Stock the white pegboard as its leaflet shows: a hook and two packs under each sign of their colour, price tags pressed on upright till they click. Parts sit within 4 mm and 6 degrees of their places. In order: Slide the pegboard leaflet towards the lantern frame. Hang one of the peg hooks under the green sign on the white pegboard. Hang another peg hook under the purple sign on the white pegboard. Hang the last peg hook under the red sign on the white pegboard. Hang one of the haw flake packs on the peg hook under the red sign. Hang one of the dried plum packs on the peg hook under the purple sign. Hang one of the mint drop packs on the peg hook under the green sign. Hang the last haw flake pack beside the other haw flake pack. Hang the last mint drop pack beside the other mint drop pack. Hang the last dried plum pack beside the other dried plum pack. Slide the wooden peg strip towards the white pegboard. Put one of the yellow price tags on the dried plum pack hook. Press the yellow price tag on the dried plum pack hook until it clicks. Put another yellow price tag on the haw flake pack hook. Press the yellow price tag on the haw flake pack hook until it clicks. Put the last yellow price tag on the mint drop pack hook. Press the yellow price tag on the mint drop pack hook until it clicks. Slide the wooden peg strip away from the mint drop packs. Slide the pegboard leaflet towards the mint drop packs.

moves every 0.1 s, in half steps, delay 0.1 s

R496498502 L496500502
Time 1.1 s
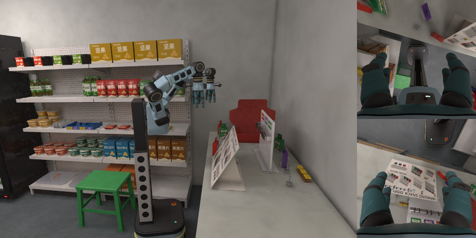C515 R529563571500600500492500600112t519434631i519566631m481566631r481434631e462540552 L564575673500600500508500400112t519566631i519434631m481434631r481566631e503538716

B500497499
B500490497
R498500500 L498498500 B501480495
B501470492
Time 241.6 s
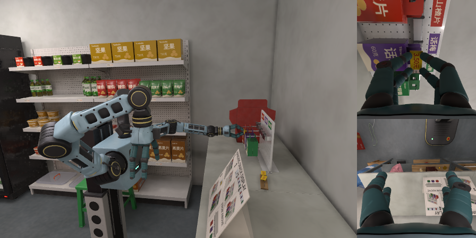C515 R471581404500600500521500598112t519434631i519566631m481566631r481434631e401558405 L612625614598497480497400501014t519514631i519484632m481484632r481514632e482614620

Lt500511500i500490499m500490499r500511499
Lt500512500i500488500m500489500r500512500
hold
Li500495500m500495500r500505500
hold
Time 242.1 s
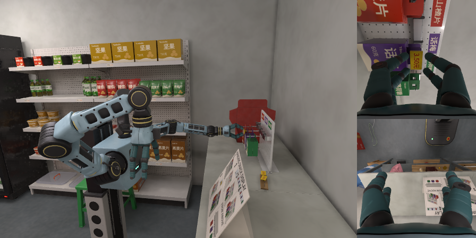C515 R471581404500600500520500598112t519434631i519566631m481566631r481434631e401558405 L612625614598497480497400501033t519525631i519476631m481476631r481524631e482614620

hold
L501498497
L508498498
L513498496
L515496495
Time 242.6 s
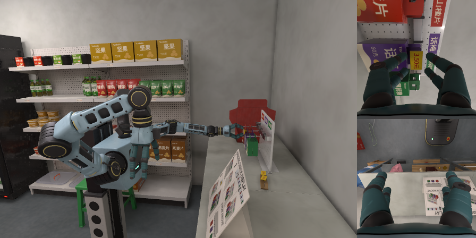C515 R471581404500600500520500598112t519434631i519566631m481566631r481434631e401558405 L612625614598497480497400501036t519526631i519474631m481474631r481526631e483614620

L511496496
hold
hold
hold
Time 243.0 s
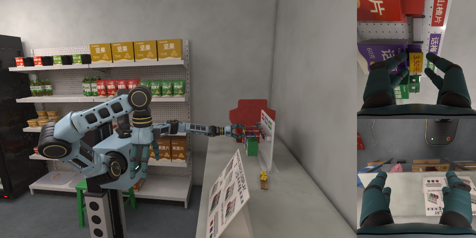C515 R471581404500600500520500598112t519434631i519566631m481566631r481434631e401558405 L615625613598497480497400501036t519526631i519474631m481474631r481526631e485614618

L497498499
hold
Lt500495500i500506500m500506500r500494500
hold
Lt500495500
Lt500495500i500506500m500506500r500494500
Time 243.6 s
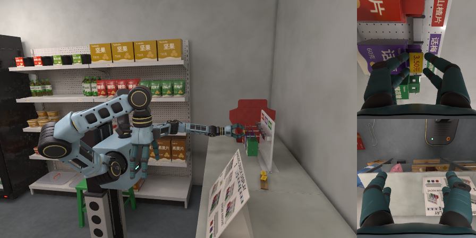C515 R471581404500600500520500598112t519434631i519566631m481566631r481434631e401558405 L615625613598497480497400501027t519522631i519478631m481478631r481521631e485614618

Lt500495500i500501500m500501500r500499500
Lt500496499i500508498m500508498r500492498
Lt500488495i500520492m500520492r500480492
Lt500481491i500531484m500531484r500470485
Lt500480491i500533483m500533483r500468483
L494498500
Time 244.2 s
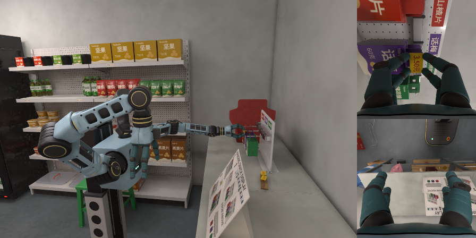C515 R471581404500600500520500598112t519434631i519566631m481566631r481434631e401558405 L615625613598497480497400501022t519519630i519481631m481481631r481519631e485614618

Li500531484m500531484
L492498500r500469484
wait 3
L492498500t500490497i500517494m500517494r500483494
Lt500501500i500501500m500501500r500500499
Lt500502500i500498500m500498500r500502500
Lt500504500i500496500m500496500r500504500
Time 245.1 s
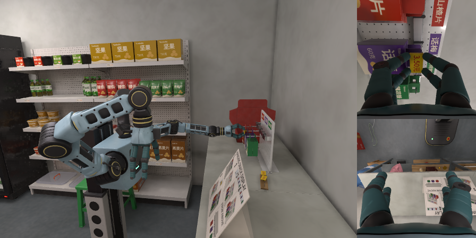C515 R471581404500600500520500598112t519434631i519566631m481566631r481434631e401558405 L615625613598497480497400501023t519519631i519480631m481480631r481519631e485614619

Lt500507500i500492500m500492500r500508500
Lt500507500
Lm500495500r500505500
hold
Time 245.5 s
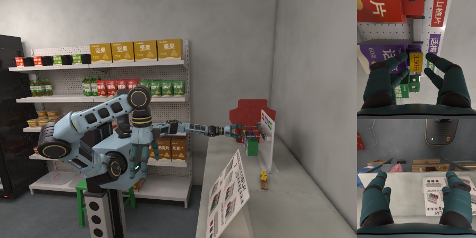C515 R471581404500600500520500598112t519434631i519566631m481566631r481434631e401558405 L614625614598497481497400501034t519525631i519475631m481475631r481525631e484614619

hold
hold
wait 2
L472498505
L448492508
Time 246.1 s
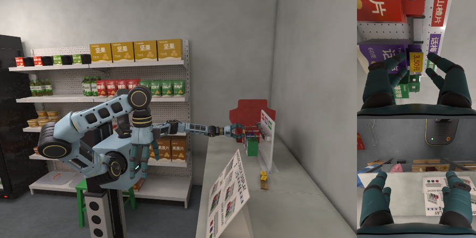C515 R471581404500600500520500598112t519434631i519566631m481566631r481434631e401558405 L614625614598497480497400501041t519528631i519472632m481472631r481528631e484614619

L433462506
L433428500
L443406486
L454402473
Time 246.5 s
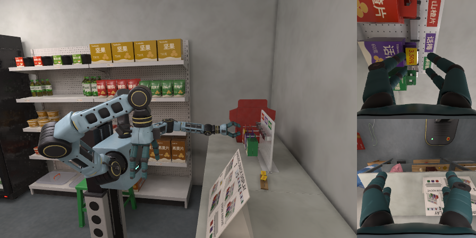C515 R471581404500600500520500598112t519434631i519566631m481566631r481434631e401558405 L605620615598497481497400501041t519528631i519472632m481472631r481528631e475612625

L462410466
L471432467
L476456472
L482472476499502503500
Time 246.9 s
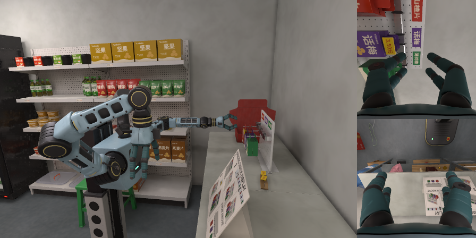C515 R471581404500600500520500598112t519434631i519566631m481566631r481434631e401558405 L599605611598497481497400501041t519528631i519472632m481472631r481528631e468609628

L484478476
L486480475
L486480475501502502500
L486480477
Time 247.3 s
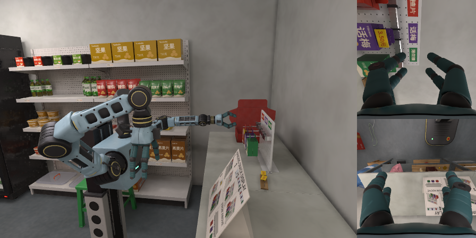C515 R471581404500600500520500598112t519434631i519566631m481566631r481434631e401558405 L596601607598497481498400501041t519528631i519472632m481472631r481528631e466608628

L484480476501500502500
L485478478501500502500
L479476460502502514500
L471474429507504536500
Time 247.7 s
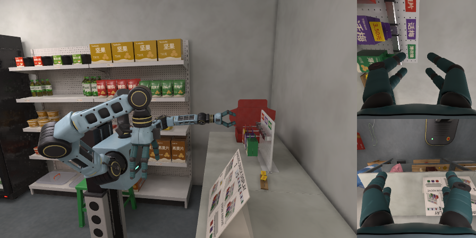C515 R471581404500600500520500598112t519434631i519566631m481566631r481434631e401558405 L594598603598499480499400501041t519528631i519472632m481472631r481528631e465608629

L462482399512508557500e532484488
Re499500498 L460496387516512570500e542446480
L462512392517512574500e554422471
L467526401520512578500e561404460
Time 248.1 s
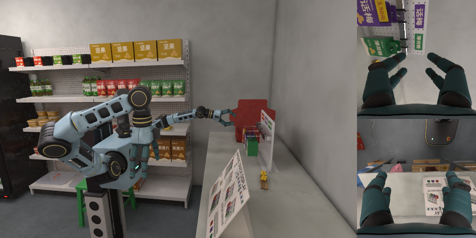C515 R471581404500600500520500598112t519434631i519566631m481566631r481434631e401557405 L589596590595524478524403496041t519529631i519471632m481472631r481528631e469606627

L465532410524510583500
L468534426523508574500i500501500
L480538443518506557500
L488538456514506546500
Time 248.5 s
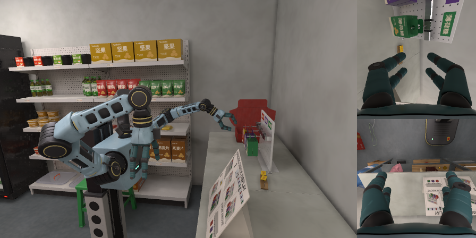C515 R471581404500600500520500598112t519434631i519566631m481566631r481434631e401558405 L584602574574563478561422483041t519529631i519471632m481471631r481528631e478591620

L492532469511504534500
L493522479507504523500
L496514487504502513500
hold
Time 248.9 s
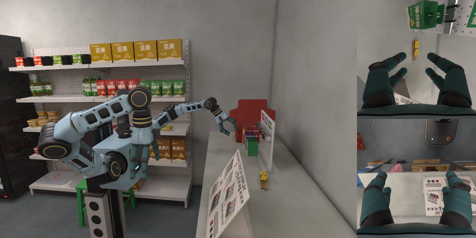C515 R471581404500600500520500598112t519434631i519566631m481566631r481434631e401558405 L582609568557580481576439476040t519529631i519472632m481471631r481528631e485585613

hold
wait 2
R498498501 L498496501
R498494501e501492502 L498492501e500492500
R498490501e501488502 L496490501e500488500
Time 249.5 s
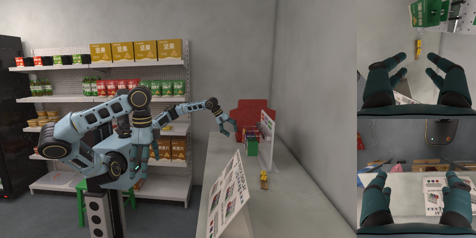C515 R471581404500600500520500598112t519434631i519566631m481566631r481434631e401558405 L582610567555581481577442475040t519529631i519472632m481471631r481528631e486585612

hold
hold
hold
hold
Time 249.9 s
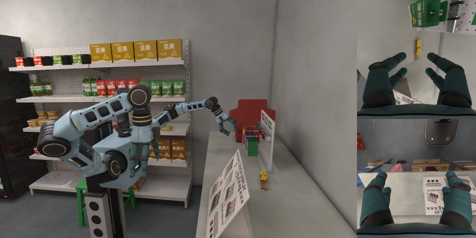C515 R471580404500600500520500598112t519434631i519566631m481566631r481434631e401556406 L582609567555581481577442475040t519529631i519472632m481471631r481528631e486583612

B504503496
B514509484
B528517468
L509504501 B541524455
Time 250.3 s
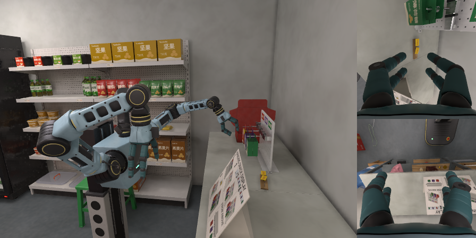C515 R470580404500600500523500597112t519434631i519566631m481566631r481434631e402556407 L586607564555581480576441473040t519529631i519472632m481471631r481528631e490583612

B548527448
R510500503 B548528447
L500500500 B542525452
B532519463
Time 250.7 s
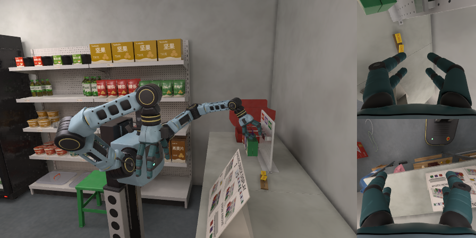C515 R478580404499600500535500594112t519434631i519566631m481566631r481434631e408556416 L613609547551581473573442463040t519529631i519472632m481471631r481528631e524583606

B519511478
hold
hold
hold
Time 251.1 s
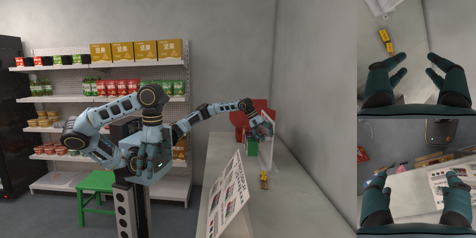C515 R479580403500600500542500591112t519434631i519566631m481566631r481434631e410557420 L624608536550581469570442458040t519529631i519472632m481471631r481528631e541583602

hold
hold
hold
hold
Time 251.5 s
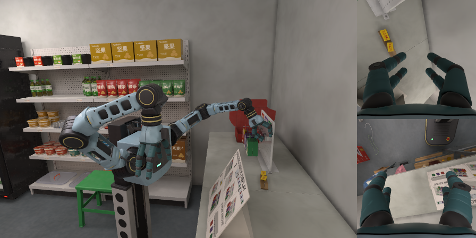C515 R479580403500600500542500591112t519434631i519566631m481566631r481434631e411556420 L624609536549581469570442458040t519529631i519472632m481471631r481528631e541583602

hold
L496518493504500507500
L499544487509502515500
L500576477517504529500
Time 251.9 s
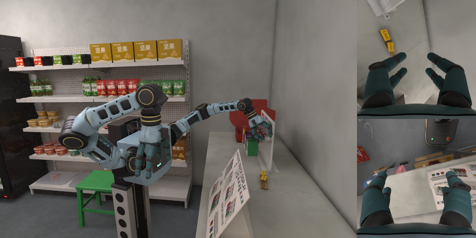C515 R478580403500600500542500591112t519434631i519566631m481566631r481434631e411556420 L623610536548582470571443457040t519529631i519472632m481471631r481528631e541583602

L497598472525504539500
L493616469530506547500
L490624471534506550500
L491622477529506545500
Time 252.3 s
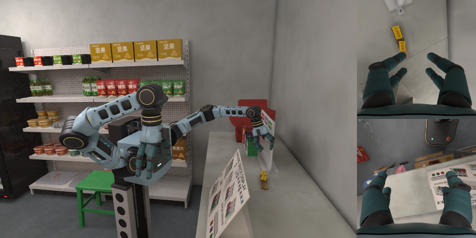C515 R479580403500600500542500591112t519434631i519566631m481566631r481434631e411556420 L623627532527595482580468449040t519529631i519472632m481471631r481528631e547583591

L493612483527504538500
L495594491519504528500
L498576497514502520500
L498554501509502511500
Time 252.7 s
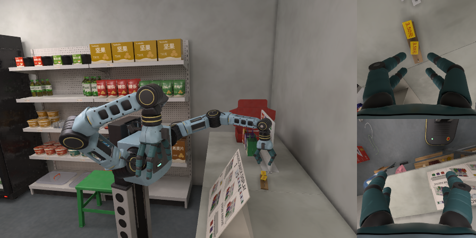C515 R479580402500600500542500591112t519434631i519566631m481566631r481434631e411556420 L622646529505600496582494444040t519529631i519472632m481471631r481528631e554589575

L499538503506502506500
L499520503
L499508503501500502500
hold
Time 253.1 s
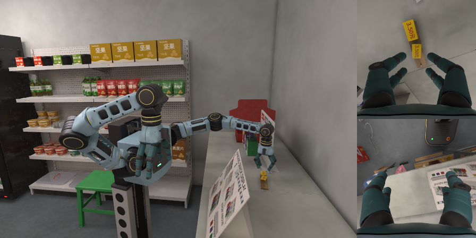C515 R478580403500600500542500591112t519434631i519566631m481566631r481434631e411556420 L622652529500600500582500443040t519529631i519472632m481471631r481528631e556593569

hold
hold
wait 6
L499520503
L500544504
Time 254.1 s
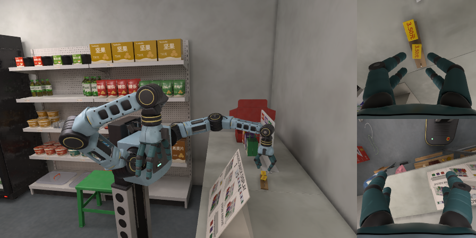C515 R478580403500600500542500591112t519434631i519566631m481566631r481434631e411556420 L622653529500600500582500443040t519529631i519472632m481471631r481528631e556593569

L500566504
L501572502
L499566503e504522491
L498554501501500497500e503518494
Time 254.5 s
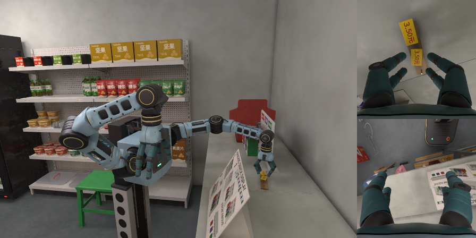C515 R478580403500600500542500591112t519434631i519566631m481566631r481434631e411556420 L622663530500600500582500443040t519529631i519472632m481471631r481528631e557597569

L498536501
L497522502
hold
hold
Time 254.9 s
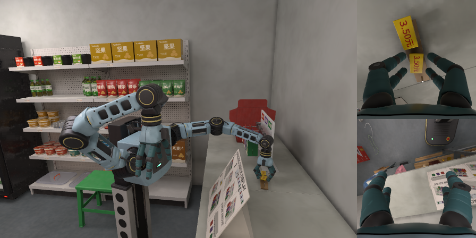C515 R478580403500600500542500591112t519434631i519566631m481566631r481434631e411556420 L622670530501600500582500443040t519529631i519472632m481471631r481528631e557600568

L498500501
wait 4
Lt500496501i500506500m500506500r500494500
hold
Lt500495500i500506500m500506500
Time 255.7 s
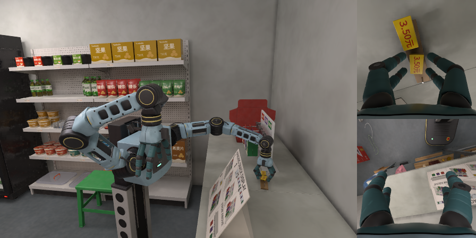C515 R478580403500600500542500591112t519434631i519566631m481566631r481434631e411556420 L622670530501600500582500443039t519528631i519473632m481472631r481528631e557600568

Lt500494500i500506500m500506500r500494500
Lt500494500i500506500m500506500r500494500
Lt500494500i500506500m500506500r500494500
Lt500498499i500504499m500504499r500496499
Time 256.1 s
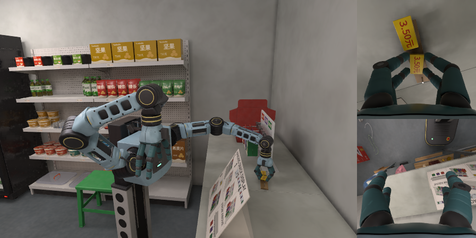C515 R478580403500600500542500591112t519434631i519566631m481566631r481434631e411556420 L622670530501600500582500443026t519522632i519480632m481479632r481521632e557600568

Lt500494497i500511496m500510496r500490496
Lt500490496i500517493m500516494r500484494
Lt500489496i500518493m500518493r500483493
L498492501
L498480501m500517494
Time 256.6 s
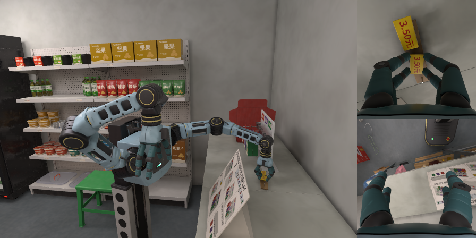C515 R478580403500600500542500591112t519434631i519566631m481566631r481434631e411556420 L622670530501600500582500443023t519520631i519481631m481481631r481520631e557600568

L498466501
L497456499
L497460499
L497472499
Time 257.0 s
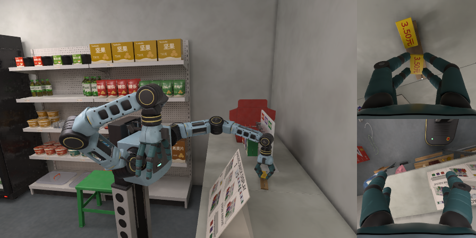C515 R478580403500600500542500591112t519434631i519566631m481566631r481434631e411556420 L622666530501600500582499443023t519520631i519481631m481481631r481519631e557598569

hold
hold
hold
L472494500499498498500
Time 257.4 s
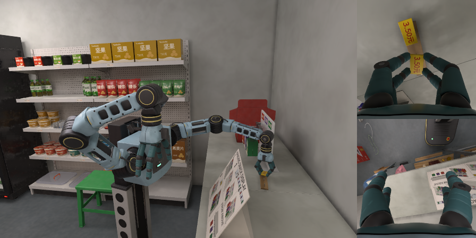C515 R478580403500600500542500591112t519434631i519566631m481566631r481434631e411556420 L622662529501600500582500443023t519520631i519481631m481481631r481519631e557597569

L444488500496496493500
L413480514487494482500
L392474529479490468500
L389472556471486455500e405510700
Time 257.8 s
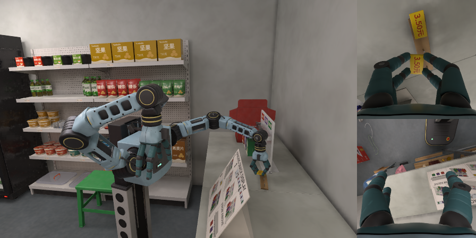C515 R479580402500600500542500591112t519434631i519566631m481566631r481434631e411556420 L614660530508600497583492445023t519520631i519481631m481481631r481519631e554593579

L395472578465484444500e374558704
L417474600461482437500e342604693
L438476616460482433500e314630661
L458478629464482431500e289640618
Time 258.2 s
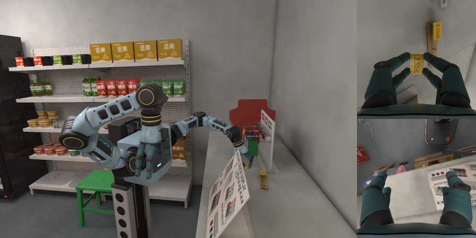C515 R478580403500600500542500591112t519434631i519566631m481566631r481434631e411556420 L599656544540589480579455458023t519520631i519481631m481481631r481519631e536599613

L472478642468480431500e272634574
L483478652471480431500
L493478657473480430500
L500478661476480433500
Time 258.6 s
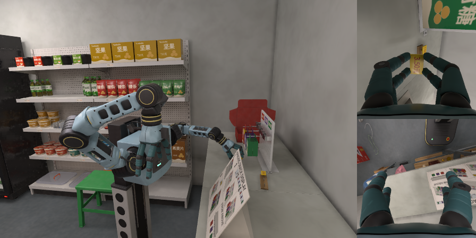C515 R478580403500600500542500591112t519434631i519566631m481566631r481434631e411556420 L596651567573561471557421478023t519520631i519481631m481481631r481519631e499622630

L508476663480480435500
L512474662483482440500
L515472663485484444500
L515468663487484447500
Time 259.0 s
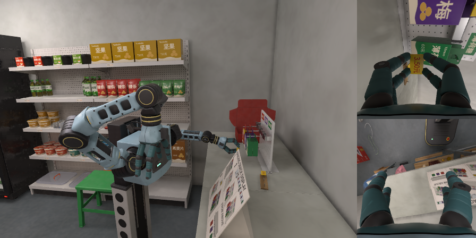C515 R478580403500600500542500591112t519434631i519566631m481566631r481434631e411556420 L598646593592527473527404494023t519520631i519481631m481481631r481519631e474628627

L517462662490484452500
L518454659493488465500
L517446655496492477500e539426514
L515442640
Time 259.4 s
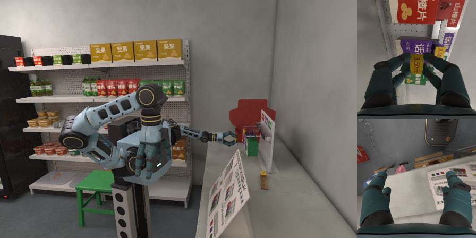C515 R478580403500600500542500591112t519434631i519566631m481566631r481434631e411556420 L601640620598502479502400501023t519520631i519481631m481481631r481519631e475614630

R499500498 L511438621
L506442596
L502448573
L499462549
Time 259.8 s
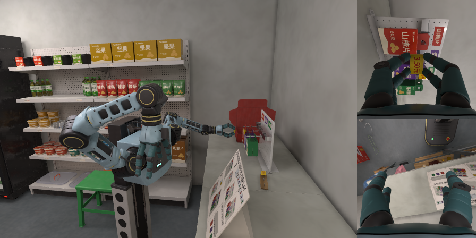C515 R478580403500600500542500591112t519434631i519566631m481566631r481434631e411556420 L604630640598499479500400502023t519520631i519481631m481481631r481519631e482602631

L498472532
hold
hold
hold
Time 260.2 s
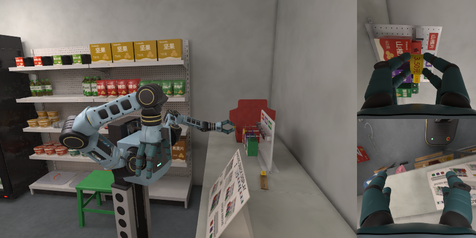C515 R478580403500600500542500591112t519434631i519566631m481566631r481434631e411556420 L604626645598499480499400502023t519520631i519481631m481481631r481519631e483598631

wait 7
L498498497
hold
hold
hold
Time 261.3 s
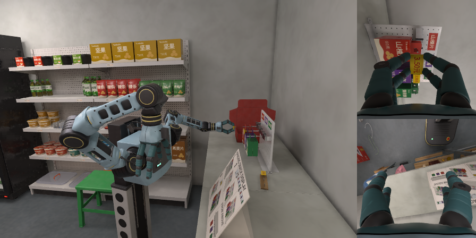C515 R478580403500600500542500591112t519434631i519566631m481566631r481434631e411556420 L604626645598499480499400502023t519520631i519481631m481481631r481519631e483598631

L519496496
L539496491499500498500t500487496i500522490m500522491r500479492
L556494488i500523489m500523490r500478491e542520505
L558494489i500524489
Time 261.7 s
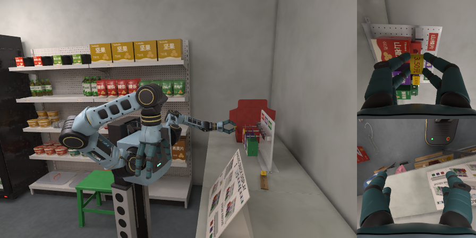C515 R478580403500600500542500591112t519434631i519566631m481566631r481434631e411556420 L607626644598498480499400502022t519520631i519482631m481481631r481519631e485598631

L552494490t500486495i500523489
L543496491
L533496492
L524496493
